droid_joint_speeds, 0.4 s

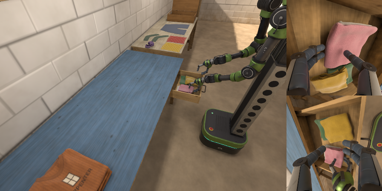R joints -30 -21 99 -64 -31 -107, 438 -106 852, 44 0 -90, -90 -1 -44, 42, tips 0 -30 146, 12 29 147, -12 29 147. L joints -34 -2 59 -96 -31 -66, 474 62 724, 42 0 -91, 91 1 42, 48, tips 0 33 146, 12 -32 146, -12 -32 147. Torso joints 751. Base. Camera 482 1379 1725, 30 -69 -67, -92 -38 -2

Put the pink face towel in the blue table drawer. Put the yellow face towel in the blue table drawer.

[0.00, 0.00, 0.00, 0.00, 0.00, 0.00, 0.67, 0.000, 0.000, 0.000, 0.000, 0.000, 0.000, 0.000, 0.000, 0.000, 0.01, 0.06, -0.15, -0.15, 0.00, 0.17, 0.62, 0.000, 0.000, 0.000, 0.000, 0.000, 0.000, 0.000, 0.000, 0.000, 0.000, 0.000, 0.000, 0.000]
